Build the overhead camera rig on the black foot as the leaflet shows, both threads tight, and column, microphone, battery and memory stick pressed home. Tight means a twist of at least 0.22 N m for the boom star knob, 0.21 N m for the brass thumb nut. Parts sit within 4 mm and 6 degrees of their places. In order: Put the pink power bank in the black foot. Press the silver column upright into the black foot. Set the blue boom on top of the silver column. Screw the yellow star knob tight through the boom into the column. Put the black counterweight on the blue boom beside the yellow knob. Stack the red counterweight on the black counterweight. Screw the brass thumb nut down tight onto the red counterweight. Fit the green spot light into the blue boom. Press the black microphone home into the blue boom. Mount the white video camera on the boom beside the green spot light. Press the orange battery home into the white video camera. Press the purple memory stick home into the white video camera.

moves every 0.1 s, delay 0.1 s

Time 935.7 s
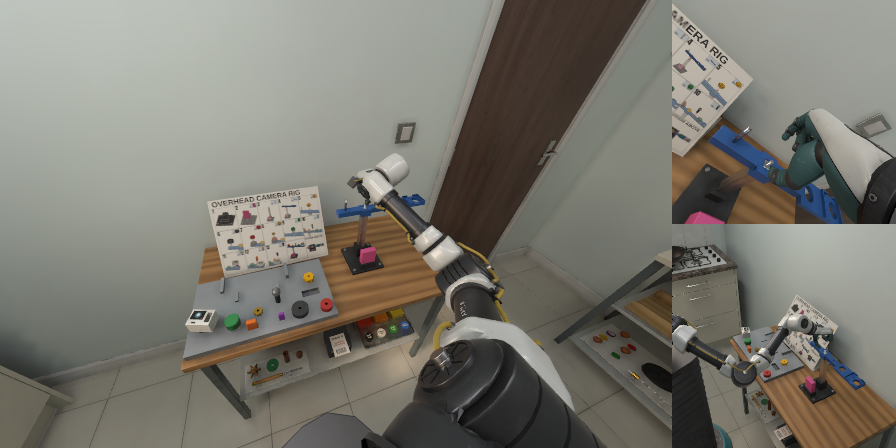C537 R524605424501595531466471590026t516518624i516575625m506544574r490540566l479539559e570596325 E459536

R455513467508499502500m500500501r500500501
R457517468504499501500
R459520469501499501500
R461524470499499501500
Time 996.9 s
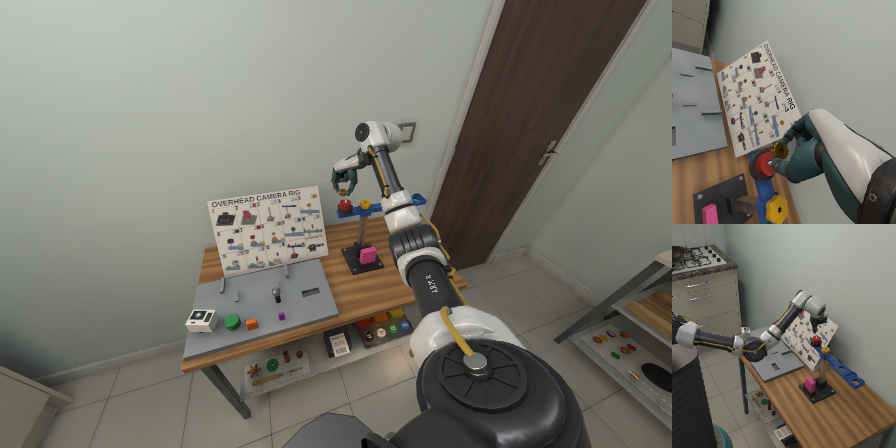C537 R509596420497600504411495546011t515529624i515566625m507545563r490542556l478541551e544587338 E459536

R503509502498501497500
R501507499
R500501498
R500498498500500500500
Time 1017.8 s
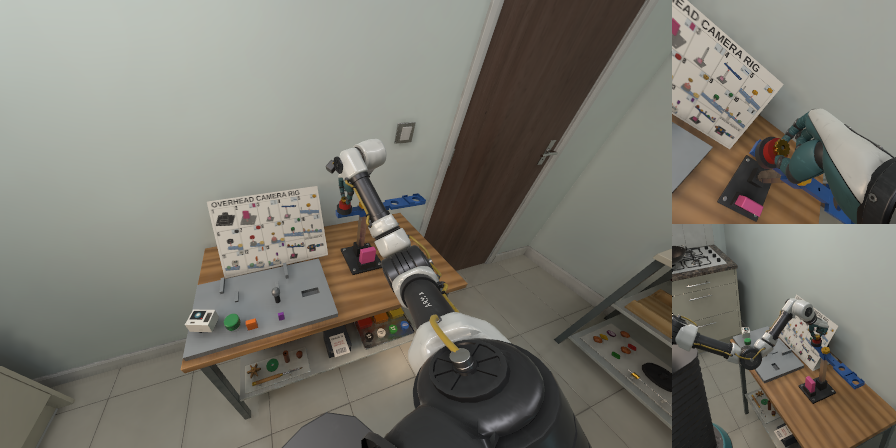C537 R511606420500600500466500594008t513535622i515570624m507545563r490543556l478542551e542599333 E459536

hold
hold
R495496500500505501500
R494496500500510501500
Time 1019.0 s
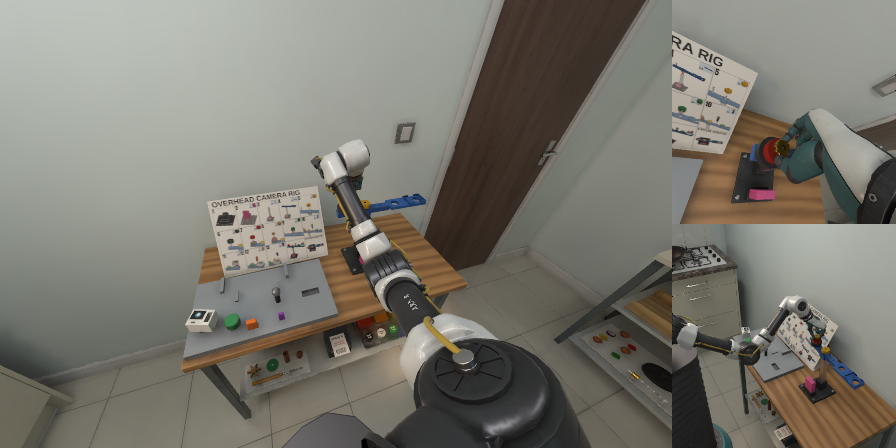C537 R511606420500600500506500600008t512535622i515570624m507545563r490543556l478542551e531601333 E459536

R497496502501513500500
R497496502500512501500
R496496502500508501500
hold
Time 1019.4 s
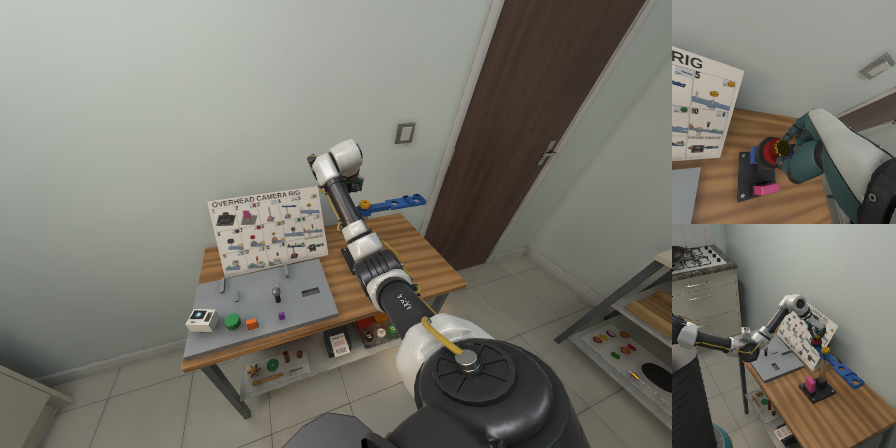C537 R511606421500600500523500597007t510535622i515570623m507545563r490543556l478542551e527601333 E459536

R497496501
Rt518547466i515443462
R497496501501502500500
R497496502501506500500
R497496502500511500500
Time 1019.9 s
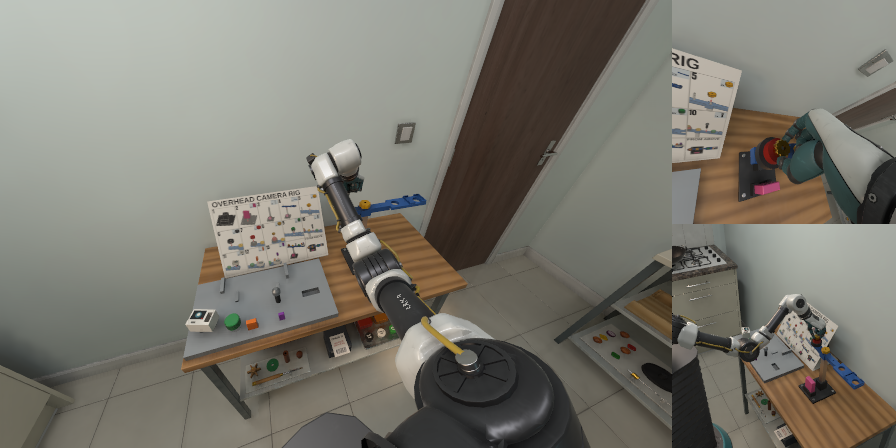C537 R511606421500600500525500597007t509535622i515570623m507545563r490543556l478542551e526601333 E459536

R497496502500514500500t519547466
R497496502500515500500
R494496502501515501500t513546467i513445464
R491496503501514501500
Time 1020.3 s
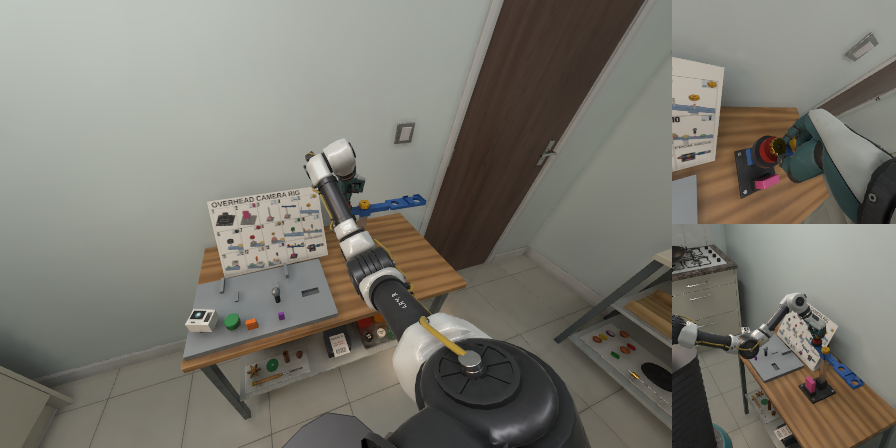C537 R512606421500600499542500591001t511539621i515566623m507545563r490543556l478542551e521599333 E459536

R486498502500513500500t509525480i511456468
R486498500500512500500t510525480i511456468
R487498498500507501500i511455468
R488498498500502501500i511454467
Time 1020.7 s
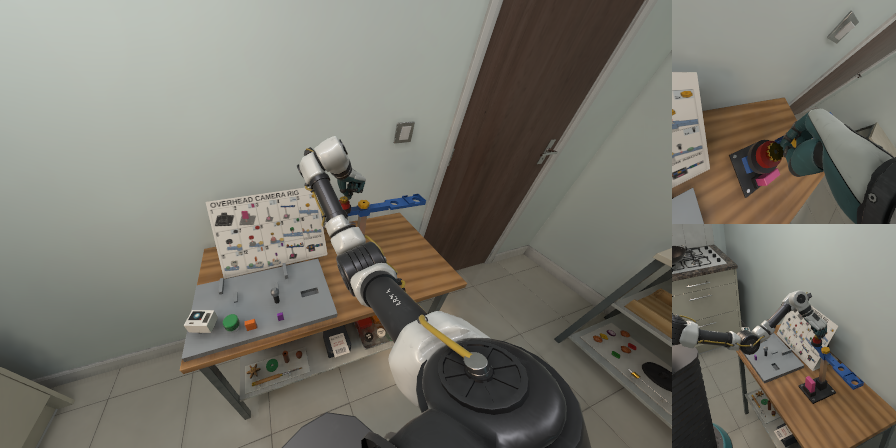C537 R512605421501600500561499579000t511557613i516558621m507545562r490543556l478542551e515596333 E459536

Rt511524481i511453466
Ri512452465
Ri512452464
hold
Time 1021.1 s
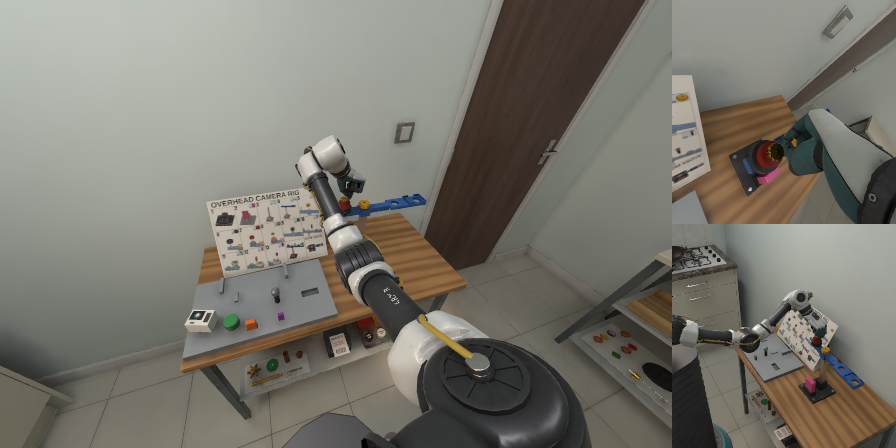C537 R512605421501600501563499577000t510558613i516560622m507546562r490543556l478542551e514595333 E459536

hold
hold
R495499499
R501498499
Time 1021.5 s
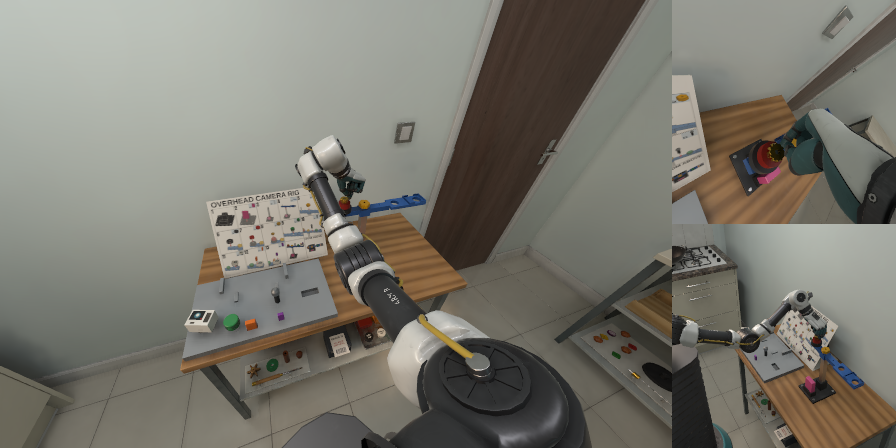C537 R512605421501600501563499577000t510558613i516560622m507546562r490543556l478542551e514595333 E459536

R501493499
R498488499
R497486498t505484512i498511504m500497512r500497510l501497508
hold
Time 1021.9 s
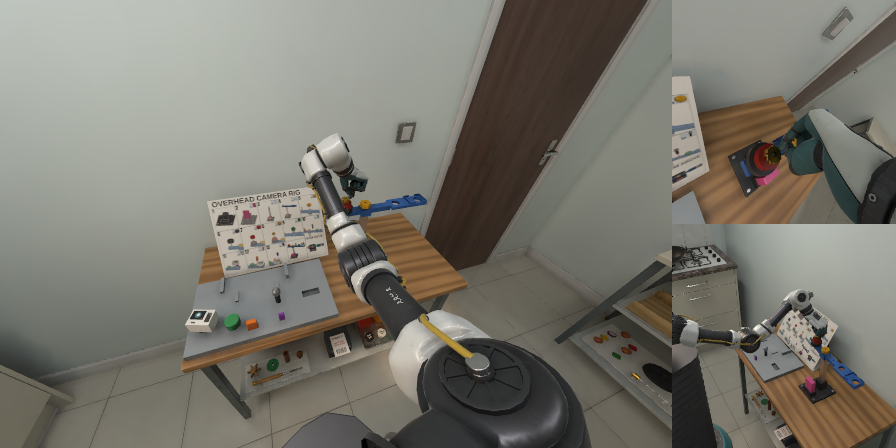C537 R514603422500600501563500578000t510558613i518553621m507546562r490543556l478542551e516595334 E459536

R499495497t506488508
Rt508514493i503481492m500500502r500500501l500500501
Rt501497500i499500500m499500500
Rt500495502i498501502m500500501r500500501l500500501
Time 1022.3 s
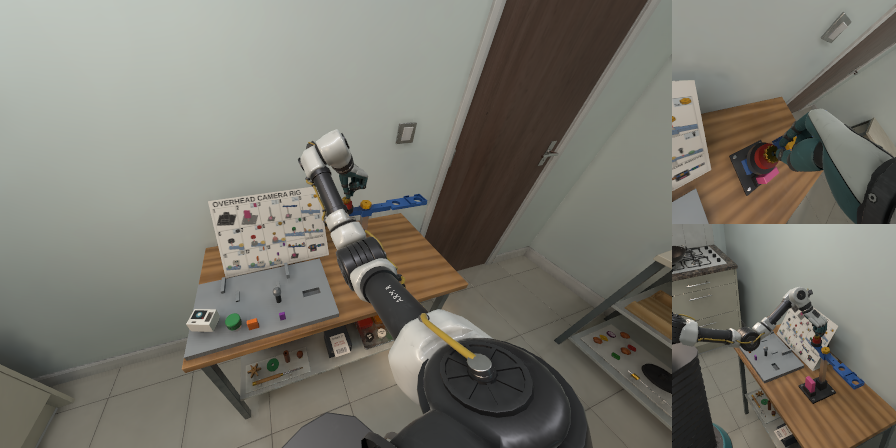C537 R514601422500600500562500578000t515548623i517559624m507543574r490540565l479539559e517594335 E459536

Ri497501501m500500501
Ri500496500
R500498498500498500500i501494500
R499498498500491500500
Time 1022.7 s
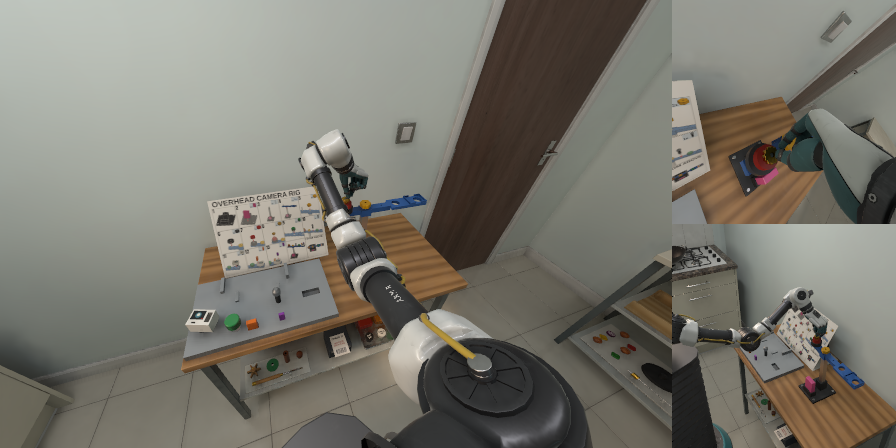C537 R514602422500600500562500578000t515543624i516559625m506543574r490540566l478539560e517594335 E459536

R500497498500485500500i500495500
R500497498500482500500t501510496i502488496r500500499l500500499
R499497498500482500500t502518492i503481492m500500497r500500497l501500497
R499497498500482500500t502523490i504478490
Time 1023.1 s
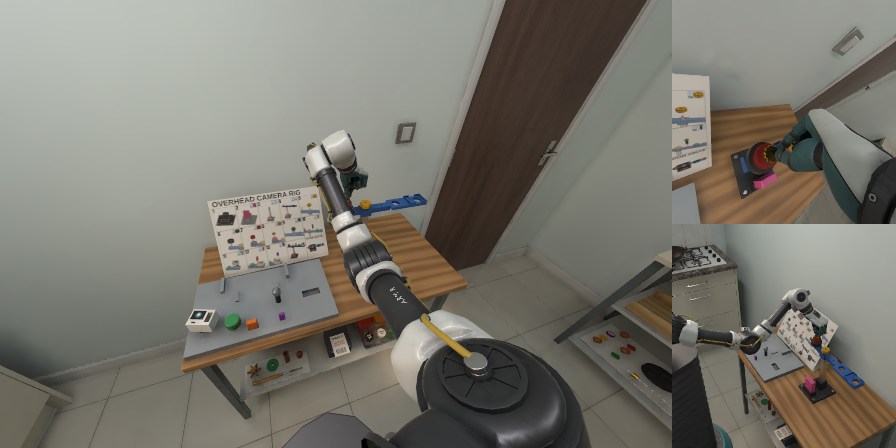C537 R514601421500600500547500588000t515543624i516554626m506543574r490540566l478539560e521596334 E459536

R499497498501482500500t501513495i502488495m500500497r500500497l501501497
R499497498501482500500t501503499i501497499m500500497r500500497l501501497
R499497499500482500500t501502499i500498499m500500497r500500497
R499497499500482500500i501497499m500500497r500500497l500500498
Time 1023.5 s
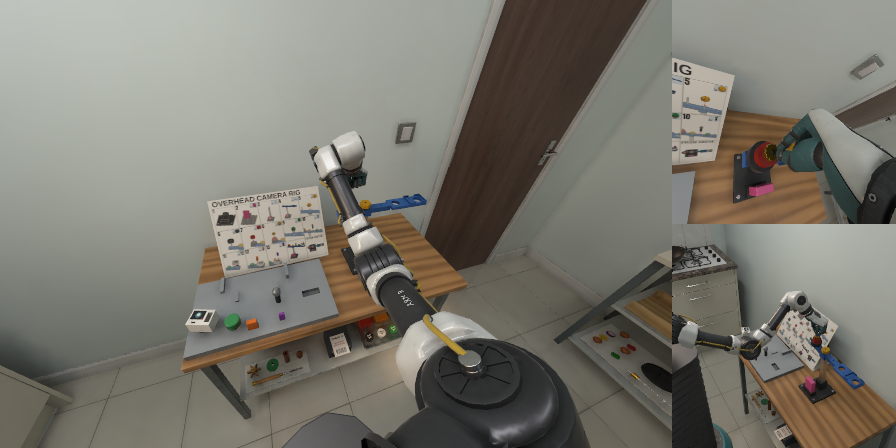C537 R513601421500600501522499598000t514544624i516554626m506543570r490540562l479539556e528598334 E459536

R499497498500482501500i501497499r500501498l500501499
R499497498500482501500m500501499r500501499l500501500
R500497498500482500500r500501500
R499497498500482500500r500500501
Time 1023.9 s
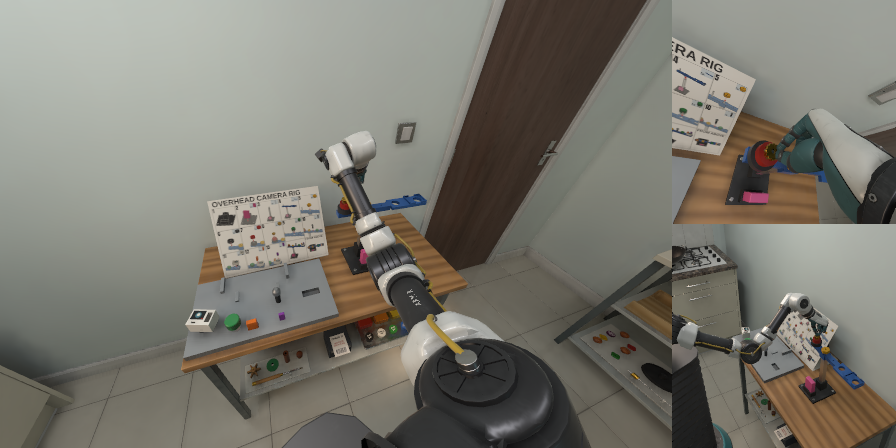C537 R513601421500600500495500600000t514543624i517555626m506544567r490541559l479540554e535598334 E459536

R499497498500482500500m500500501
R499497498500482500500
R499498498500482500500i500497499
R499498499500482500500t501503499
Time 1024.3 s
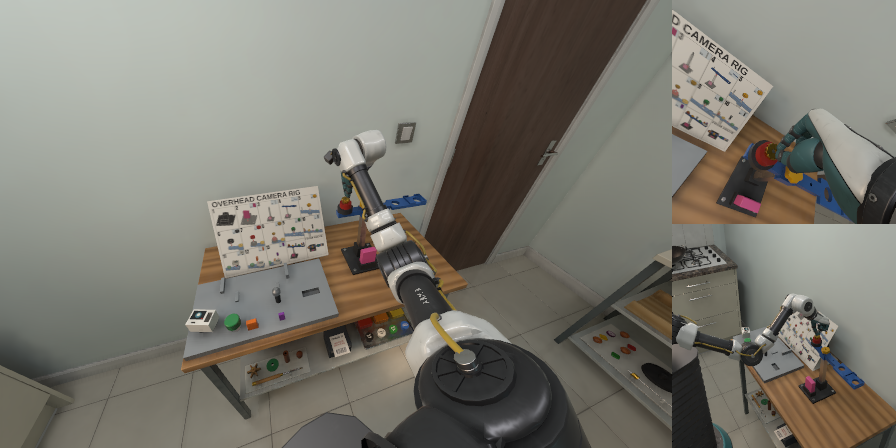C537 R512600421500600500469500595000t514543624i517555626m506544568r490541560l479541554e540596335 E459536

R499497499500482501500
R499496498500483501500
R499497498500482500500
R499497498500482500500
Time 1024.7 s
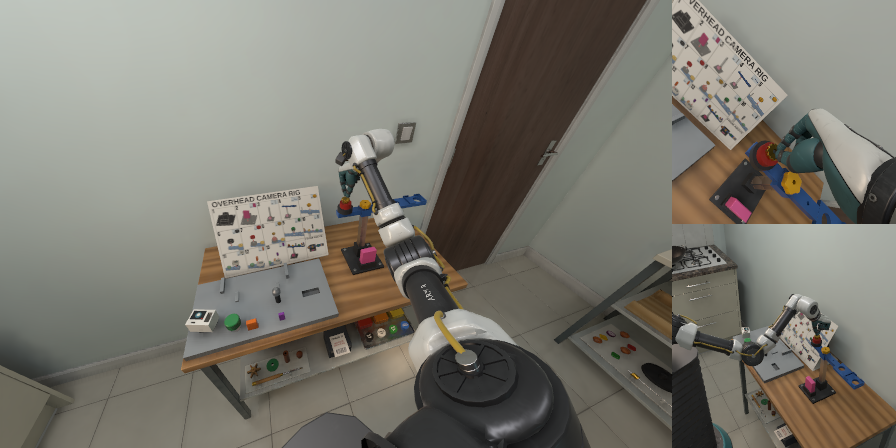C537 R512600421500600500445500584000t515543624i517555626m506544568r490541560l479541554e543593336 E459536

R499497498500482500500
R500497498500482500500
R499497498500482500500
R499497498500482500500
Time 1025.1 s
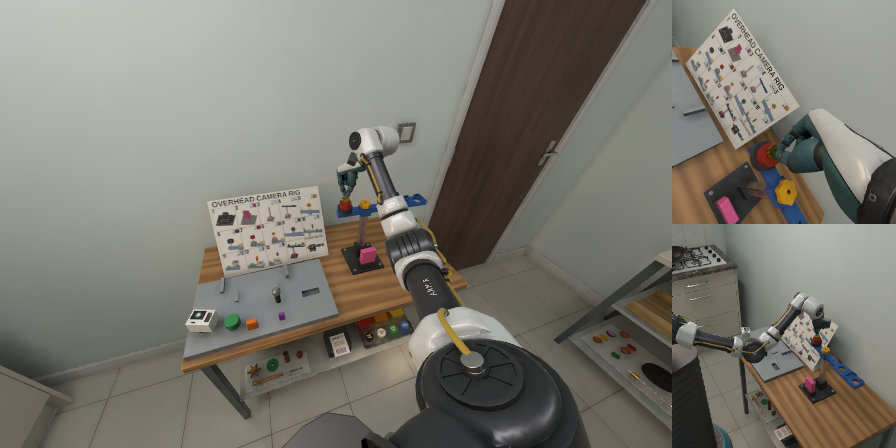C537 R512600421500600500425500566000t515543624i517555626m506544568r490541560l479541554e543589338 E459536

R499497498500482500500
R499497498500482500500t501502498
R499497498500482500500
R499497498500482500500
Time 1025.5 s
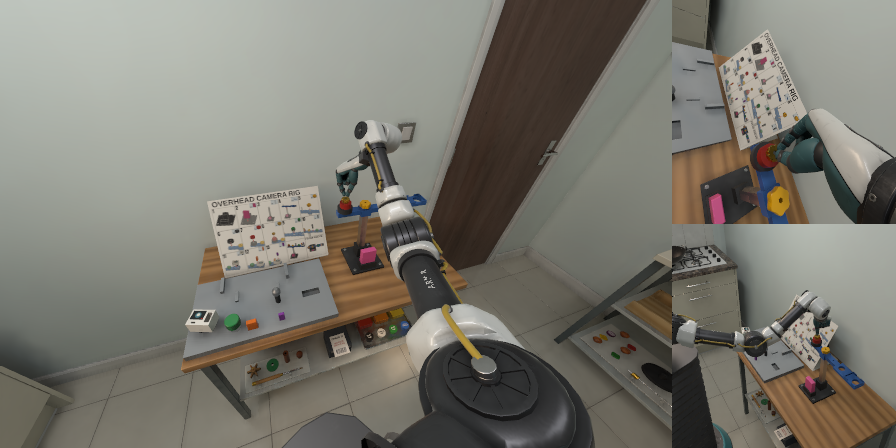C537 R511599421500600500410500544000t515543624i517555626m506544568r490541560l479541554e539582340 E459536

R499498497500485500500t500503499
R499498497501491500500
hold
hold
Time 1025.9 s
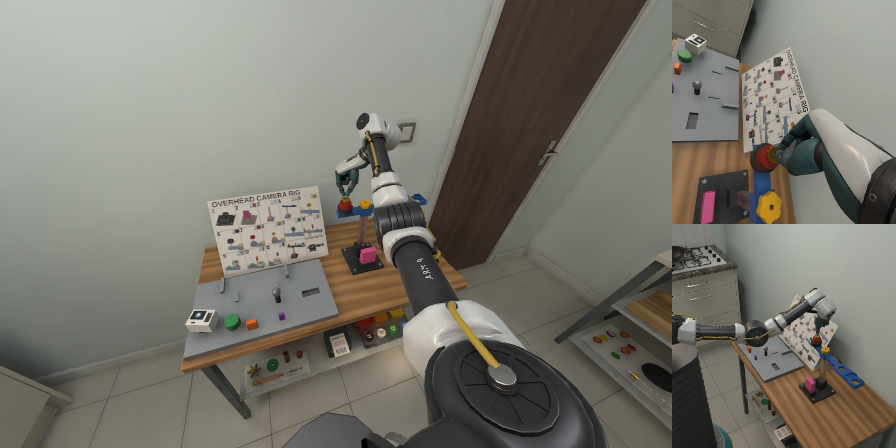C537 R511599421500600500403500525000t515542623i517554625m506544568r490541560l479541554e534574342 E459536

R501497497500500500500
hold
Ri501498499l500500501
Rt501494501i500506501m500499502r500500502l500500502
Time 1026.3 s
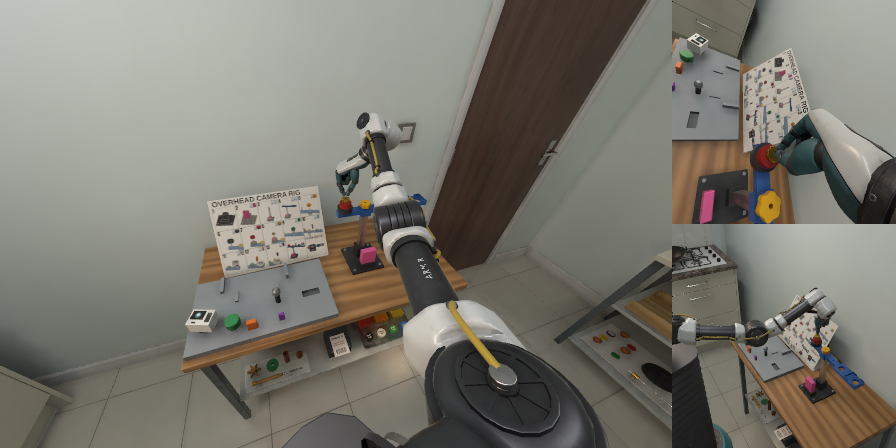C537 R511599421500600500403500524000t514542623i517554625m506544568r490541560l479541554e534574342 E459536

Rt500482501i498516501m500499505r500499503
Rt500477501i498520501m500500506r500498503l500500502
Ri499515499m500500502r500499503
Rm500500501l500500502
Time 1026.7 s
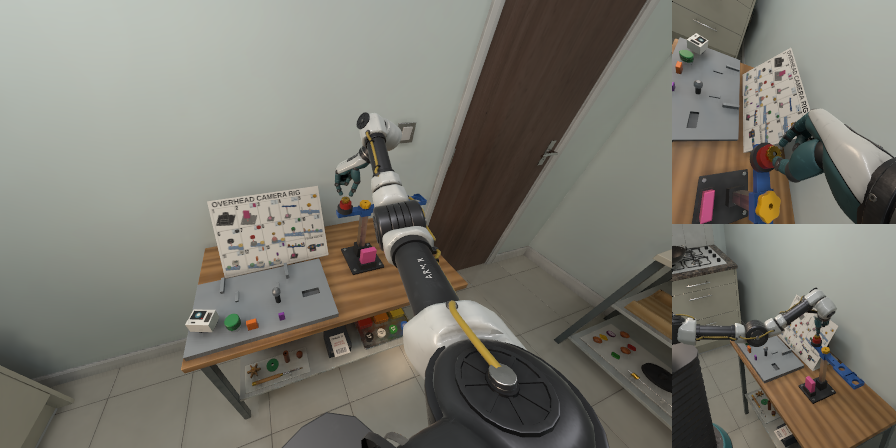C537 R511599421500600500403500524014t515527624i515568626m506543573r490540563l478540556e534574342 E459536

Rm500500501
Rr500501501l501499502
Ri499500500
Ri500499500l500499501
hold
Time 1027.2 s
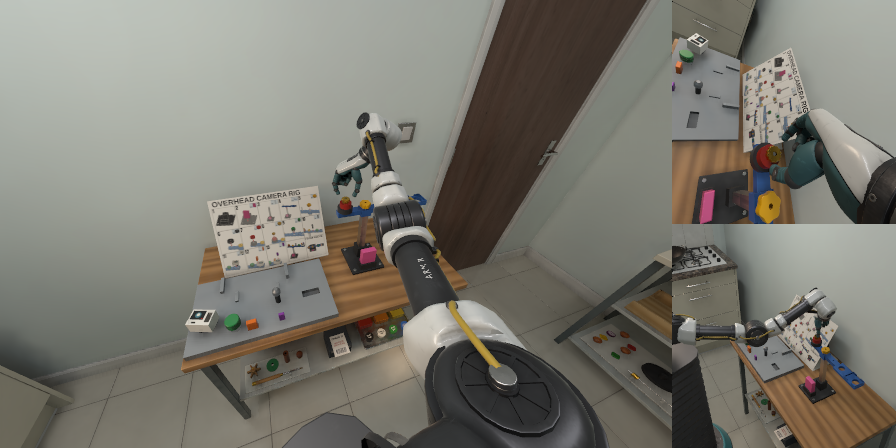C537 R511599421500600500403500524026t515518624i515575625m506543574r490540566l479539560e534574342 E459536

Rt500501500i500499500
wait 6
R500500497
R500505497
R500510497
R500512497
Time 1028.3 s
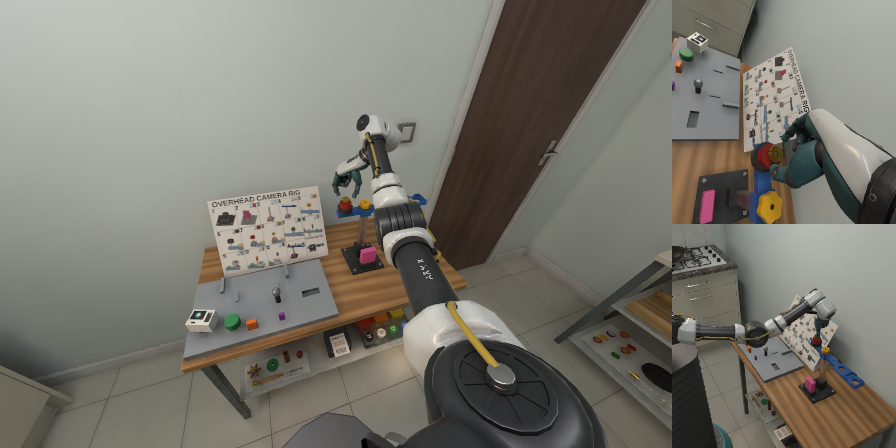C537 R511601421500600500403500524025t515519624i515575625m506543574r490540566l478539560e534574342 E459536

R500511497
hold
hold
hold
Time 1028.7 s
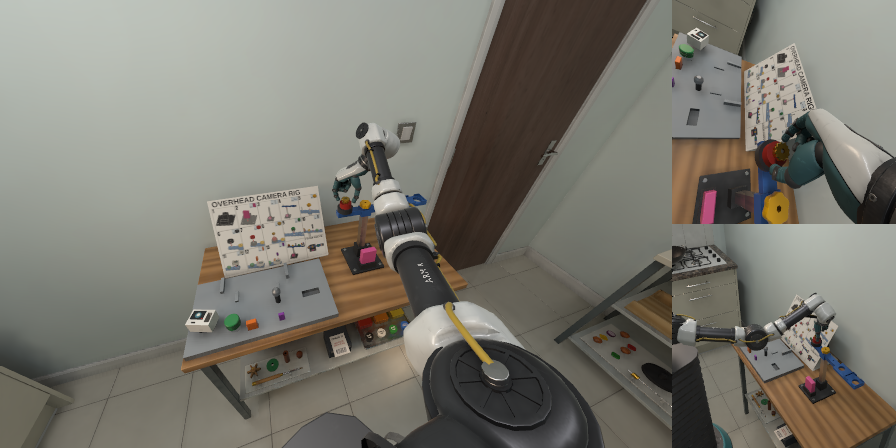C537 R511605421500600500403500524025t515519624i515575625m506543574r490540566l478539560e535578342 E459536

hold
hold
R500499498500506500500
R499499499500511500500
R499500498500513500500
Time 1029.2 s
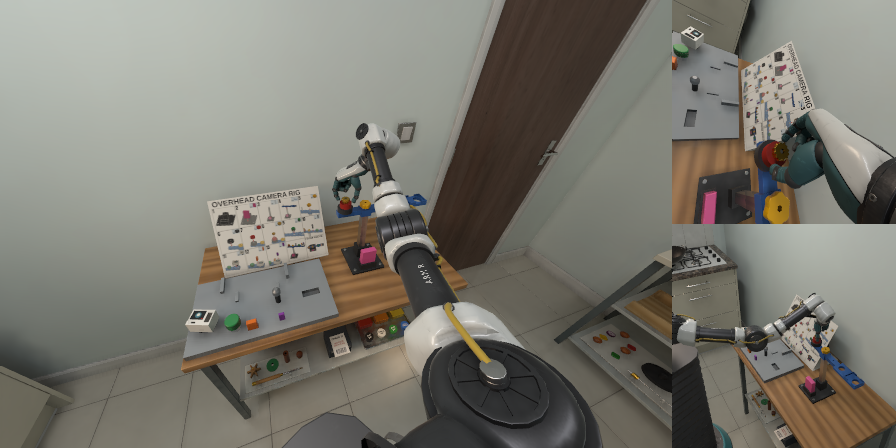C537 R511605421500600500404500529025t515519624i515575625m506543574r490540566l478539560e536579341 E459536

R499499498500512500500
R500499498500508500500
hold
R500498498
